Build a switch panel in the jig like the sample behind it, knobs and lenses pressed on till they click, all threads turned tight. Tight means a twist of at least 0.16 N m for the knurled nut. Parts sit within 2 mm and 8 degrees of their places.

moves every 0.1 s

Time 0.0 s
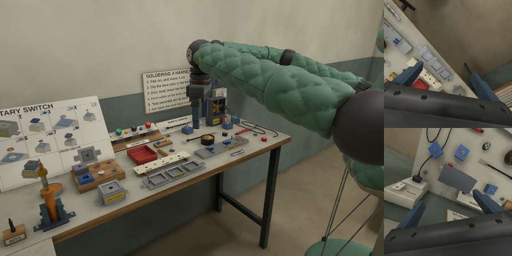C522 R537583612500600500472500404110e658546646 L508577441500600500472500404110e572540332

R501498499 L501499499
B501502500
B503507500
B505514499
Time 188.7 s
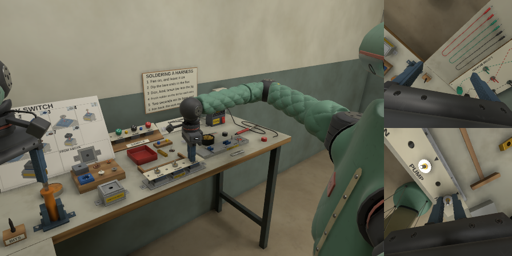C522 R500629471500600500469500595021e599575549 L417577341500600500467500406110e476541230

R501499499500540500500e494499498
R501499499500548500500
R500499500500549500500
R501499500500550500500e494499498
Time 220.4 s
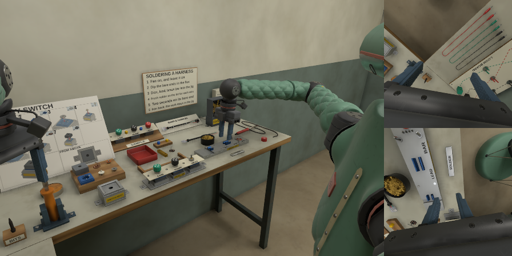C522 R540617498494600494564500423037e660579546 L417577341500600500467500406110e475541231

R546500532501492499500e552511483
R546500532501492498500e549513481 Le496503505
R545500531502491498500e546512481
R544498531502491499500e544510479 Le498497503
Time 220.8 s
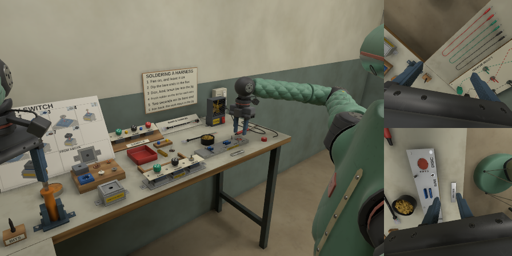C522 R559617512496600496573500432037e684584537 L417577342500600500467500406110e475542231

R545500531502492499500e543511476
R545499531502492499500e541510475
R545500531502492498500e536508476
R543501531502492498500e532508477
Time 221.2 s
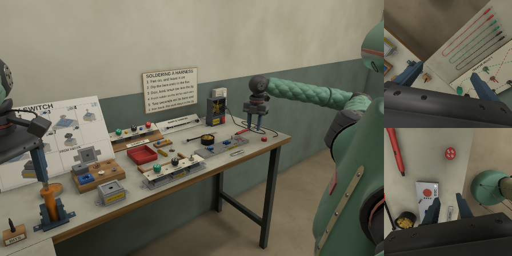C522 R579618526498600497581500442037e704589525 L417577341500600500467500406110e475540231

R543503530502493499500e531508475
R540507528501493499500e529506476
R528516519501494499500e520503483
R514523509502495499500e508500492
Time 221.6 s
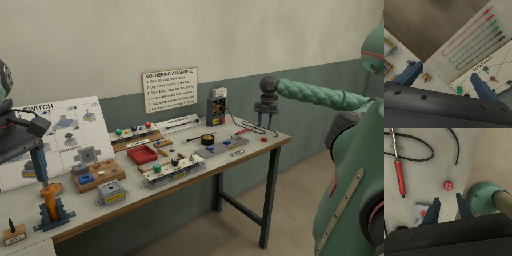C522 R595622537499600498587500450037e716592514 L417577341500600500467500406110e475541231

R505522502
R501515499
R500506499
hold
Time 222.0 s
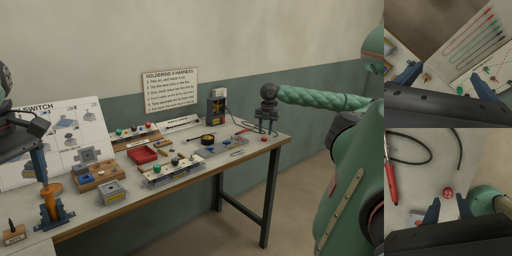C522 R596630538500600500588500452037e718592512 L417577342500600500467500406110e475541231

hold
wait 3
R500498498
R499498498
hold
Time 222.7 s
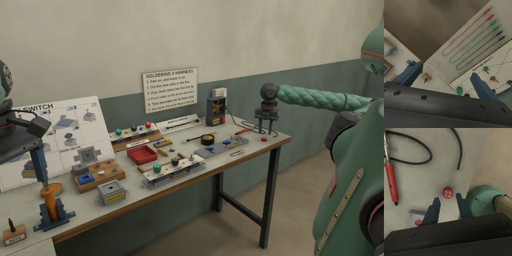C522 R596630538500600500588500452037e718592513 L417577341500600500467500406110e475541231

hold
hold
R501506499
R502514499
R502517499e500503500
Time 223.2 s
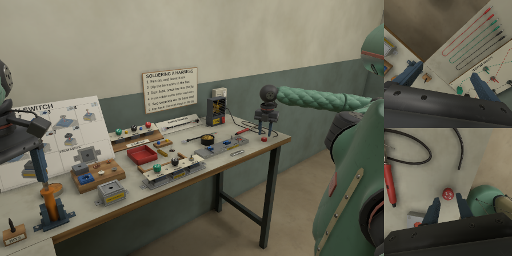C522 R596633538500600500588500452037e719591512 L417577341500600500467500406110e475541231

R501516499
R500511499
R501506498
R501502498
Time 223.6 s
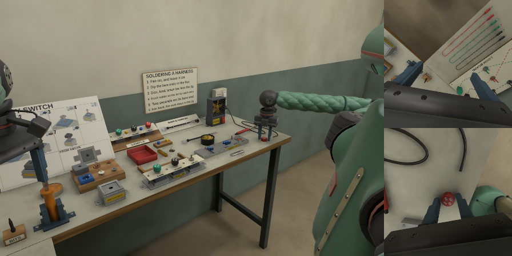C522 R596638538500600500588500452037e719592512 L417577342500600500467500406110e475541231

hold
hold
R500498500500500500463
hold
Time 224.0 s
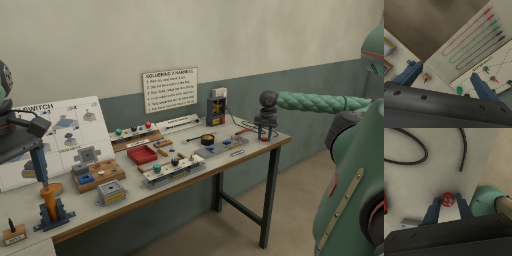C522 R596639538500600500588500452037e719592512 L417577341500600500467500406110e475541231

R501499499
hold
hold
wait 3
R501488499500501500500
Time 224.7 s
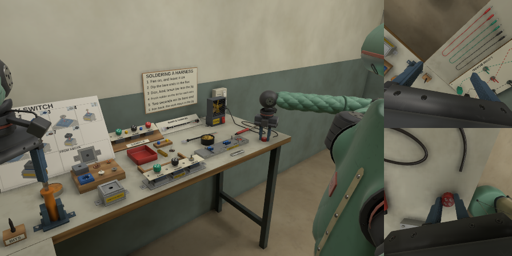C522 R596639538500600500588500452027e719592512 L417577341500600500467500406110e475541231

R500476499500503500500
R499462498500511500500e491501508
R496456495500521500500e489499511
R484459487500526500500e481482519
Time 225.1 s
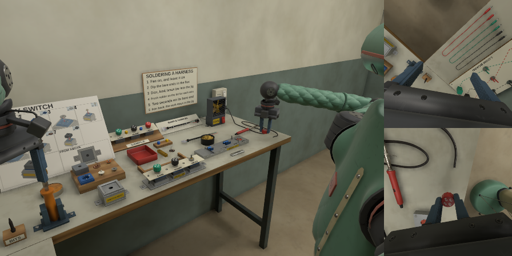C522 R595625537500600500578500438027e717592513 L417577341500600500467500406110e475541231

R470469477500527500500
R461479471500528500500
R459487470500528500500
R457491468499528500500
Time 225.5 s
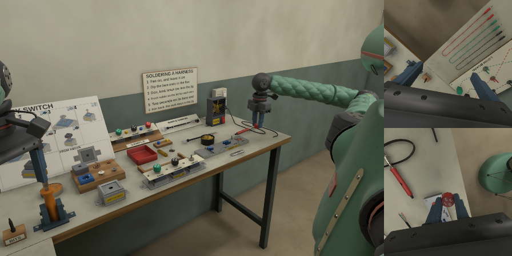C522 R580616527500600500547500412027e704584525 L417577341500600500467500406110e475541231

R457492467499528500500
R458492467500528500500
R458492468500529500500
R457493468500529501500
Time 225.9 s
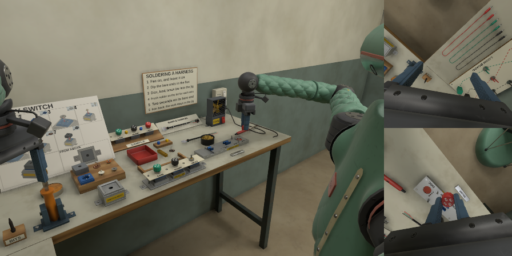C522 R561613514501600500507500400027e683580538 L417577342500600500467500406110e475541231

R457493468500528501500
R458492468500528500500
R457492468500529500500
R458493468500528500500e436492514
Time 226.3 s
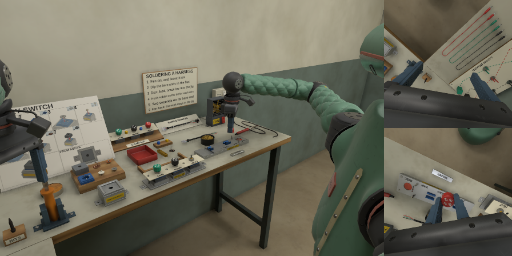C522 R542610501501600500466500406027e657578547 L417577342500600500467500406110e475541231

R458493468500528501500e437489511
R458492468500528501500e434487507
R458493468500528500500
R457492468500529500500
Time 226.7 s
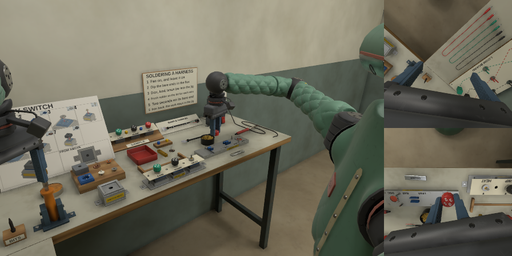C522 R526608489500600500435500424027e630573551 L417577341500600500467500406110e475541231

R458493468500528501500
R459494468500528501500
R462496471500526500500e443490493
R469502476500522500500
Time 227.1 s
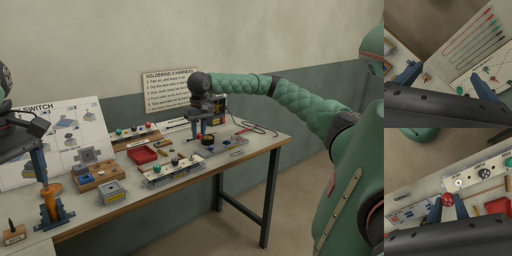C522 R506606475501600500408501461027e605569549 L417577341500600500467500406110e475541230

R480508484500517501500
R491511492500510501500
R498510498
R501506500
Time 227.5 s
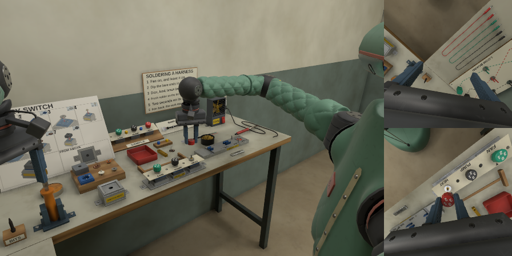C522 R500611470500600500403500477027e598569548 L417577341500600500467500406110e476541230

hold
hold
hold
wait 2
R502499500
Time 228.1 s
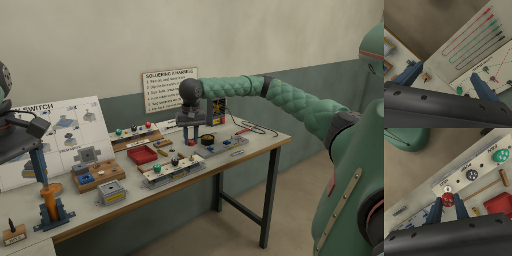C522 R500611471500600500403500476027e598570548 L417577341500600500467500406110e476541230

hold
hold
hold
R501509500500499500500
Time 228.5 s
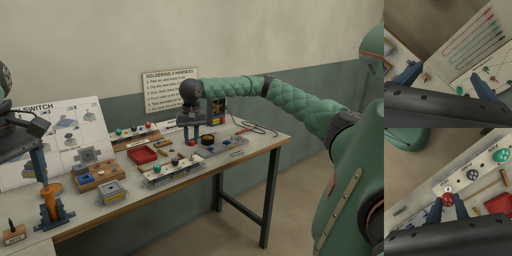C522 R500612471500600500403500476027e599570548 L417577341500600500467500406110e476541230

R501519501
R500523501500499500500
R500521500
R501516500
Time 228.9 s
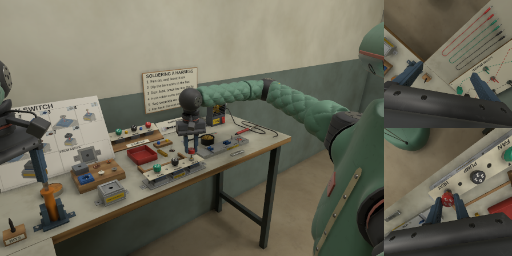C522 R500622471500600500403500475027e599573549 L417577341500600500467500406110e476541230

R502512499
R501509499e497502500
R501507500
R501503500
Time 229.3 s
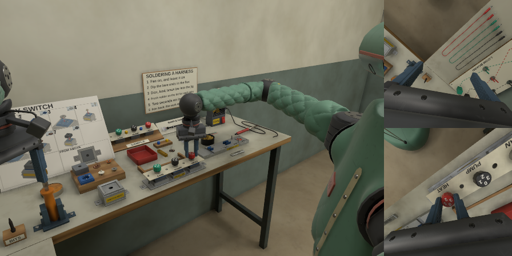C522 R500626471500600500403500475027e599575549 L417577341500600500467500406110e476540230

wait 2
R501503499
R501506499
R501509499
R501511499
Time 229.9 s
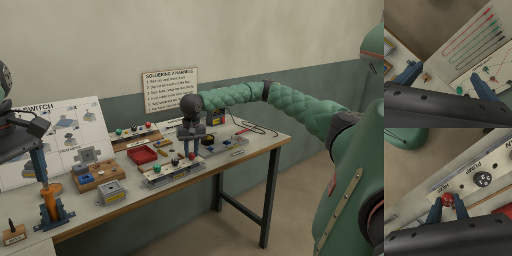C522 R500626471500600500403500475027e599575549 L417577341500600500467500406110e475540230

R501512500
R501514500
hold
R501513500
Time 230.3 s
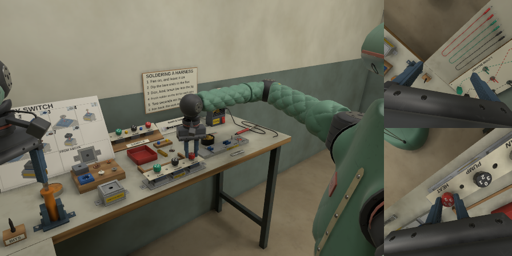C522 R500626471500600500403500475027e599575549 L417577341500600500467500406110e475541231

R501509500
R501503500
R501498500
R501494500
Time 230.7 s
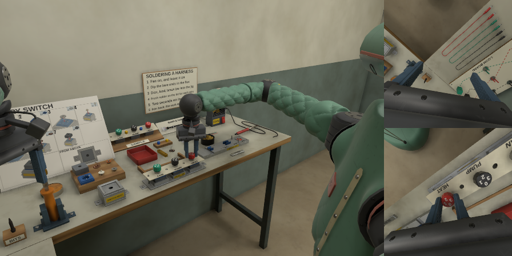C522 R500626471500600500403500475027e599575549 L417578341500600500467500406110e475541231

R501493499
hold
hold
hold
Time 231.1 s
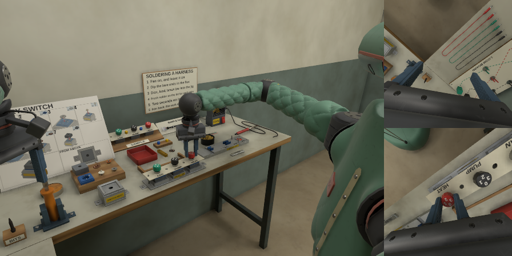C522 R500625471501600500403501475027e599575549 L417577341500600500467500406110e476541230

hold
hold
R501501500
R501504500499500501510
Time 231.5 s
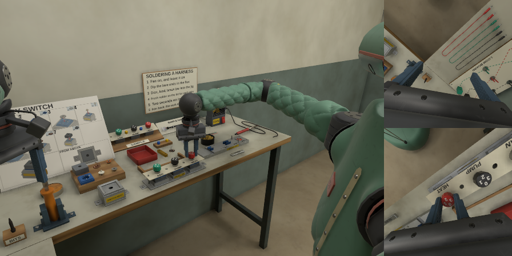C522 R500625471500600500403500475027e599575549 L417577341500600500467500406110e476540230

R501504500
hold
hold
hold
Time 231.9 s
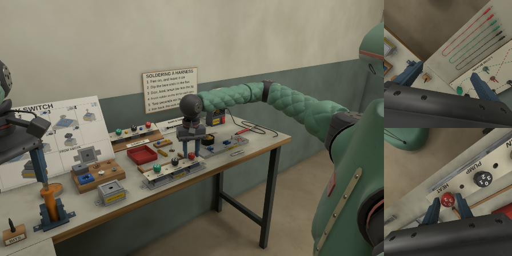C522 R500626471500600499403500475037e600576549 L417577341500600500467500406110e476541230

hold
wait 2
R501490499
R501482499500499500500
R501479500500497500500e496491499
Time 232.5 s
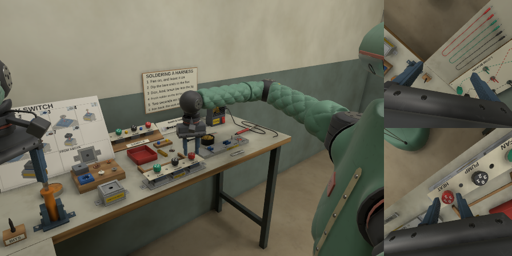C522 R500622471500600499403500474037e600575549 L417577341500600500467500406110e476540230

R500480502500495500500
R495485507500492500500
R490491512500489500500
R489496515500489500500
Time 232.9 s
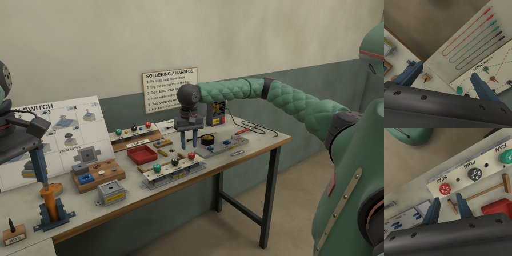C522 R497617475500600499408500462037e599572549 L417577341500600500467500406110e476541230

R489498517500488500497
R488498517501488500500
R488498517501488500500
R486499518500487501500
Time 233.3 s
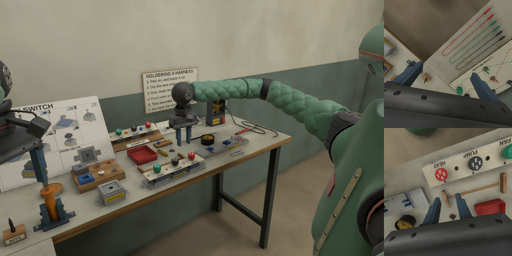C522 R491617483500600499416500446034e599573549 L417577341500600500467500406110e476540230

R485500520500485501500
R483500523500483500500
R481499526500482500497e488500497
R480500526501481500500e489500498
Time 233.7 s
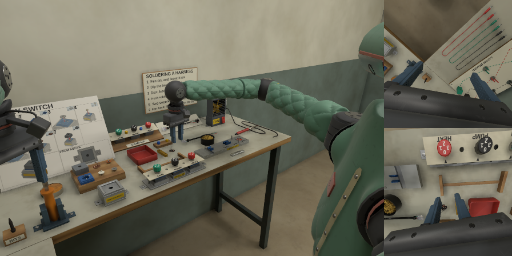C522 R483617493500600499432499426031e597573548 L417577341500600500467500406110e476541230

R480499527501480501500e487502497
R480500526500481501500e487502497
R480500527500481501497
R480499526501481500500
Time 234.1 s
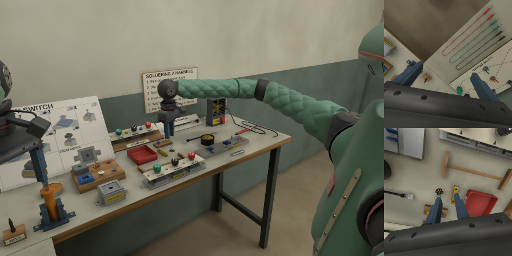C522 R475618505500600499457499410028e594573548 L417577341500600500467500406110e476541230

R480500527501481500500
R480500526500481501500
R480501526500480501500
R481501527501480500500e482501495
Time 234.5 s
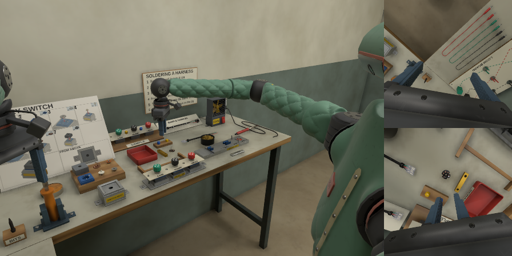C522 R466619517500600499484499401028e590575547 L417577341500600500467500406110e476541230

R482503525501481500497e480499494
R485510519500482501500
R490518513500484501500
R495516506501491501500
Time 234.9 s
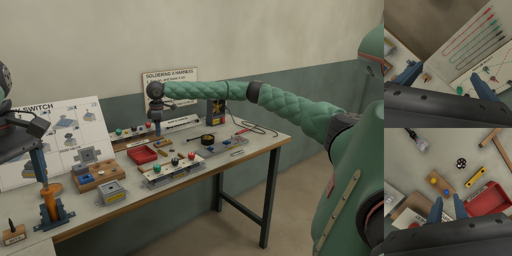C522 R460625524500600499509499400025e586576545 L417577341500600500467500406110e476541230

R499513501501497500500
R501507499
R501501499
hold
hold
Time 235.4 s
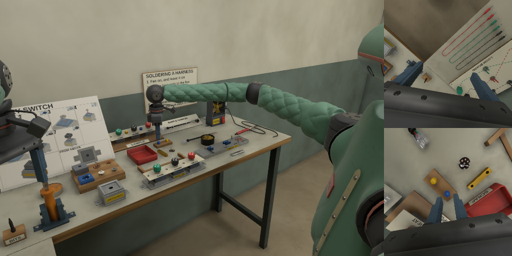C522 R460628525500600500510500400025e585577545 L417577341500600500467500406110e476541230

hold
hold
R501505500
R500512501
R500515501
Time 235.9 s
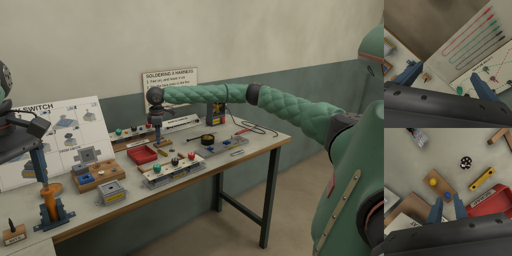C522 R460631525500600500510499400025e585578545 L417577341500600500467500406110e476541230

R500514500
R501510499
R501505499
R501501499
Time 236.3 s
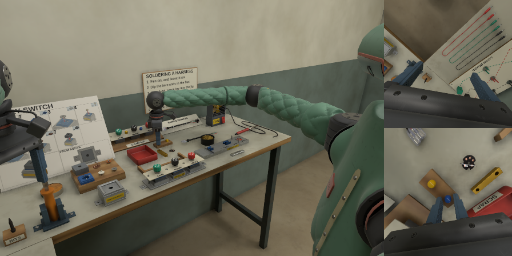C522 R460636525500600500510500400025e585580545 L417577341500600500467500406110e476541230

hold
R501498499500500501475
hold
R501499500500500500500
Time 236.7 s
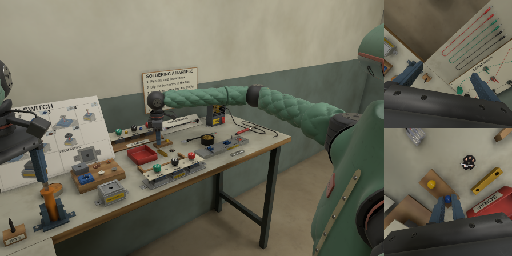C522 R460636525500600500510500400015e586580546 L417577341500600500467500406110e476541230

hold
hold
hold
R501487499
R501474498e494492498
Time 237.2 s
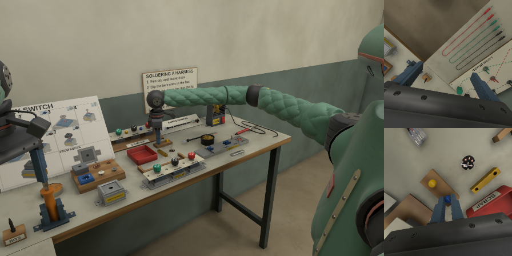C522 R460633525500600499510499400014e585580546 L417577341500600500467500406110e476541230

R503461495e495487498
R507454488e495485498
R516463473e498491499
R522474459500499500500e501494500
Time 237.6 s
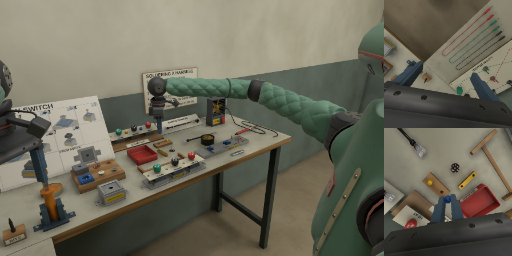C522 R464617517500600500510500400014e587574546 L417577341500600500467500406110e476541230

R527487452e504497501
R527492450e501497500
R528495448
R528497449
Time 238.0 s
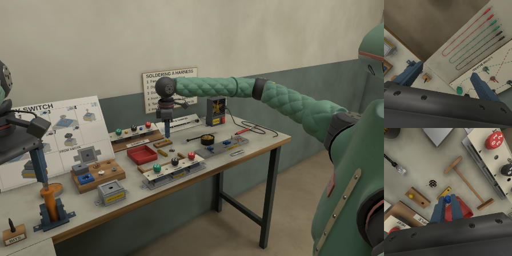C522 R475614496499600500510500401014e591572547 L417577341500600500467500406110e476541230

R528497449
R528497449
R528497449e490499497
R527499451499499499500e489497497
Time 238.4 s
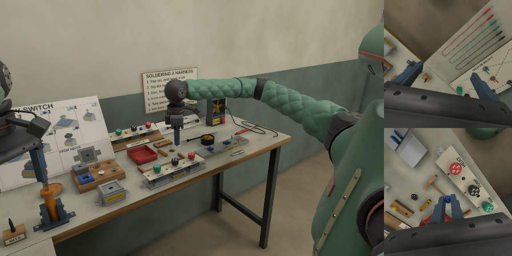C522 R487613475499600500511500401014e590572547 L417577341500600500467500406110e476541230

R522504461
R516510472
R508513486
R503513495500500500500
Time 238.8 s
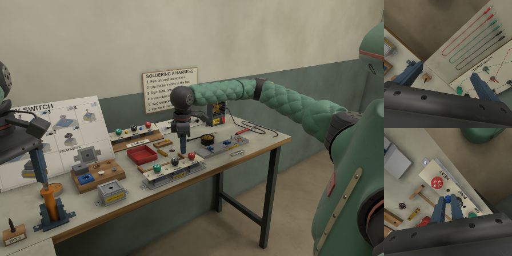C522 R492618465500600500511499401014e588572546 L417577341500600500467500406110e476541230

R501508499
hold
hold
R501507499
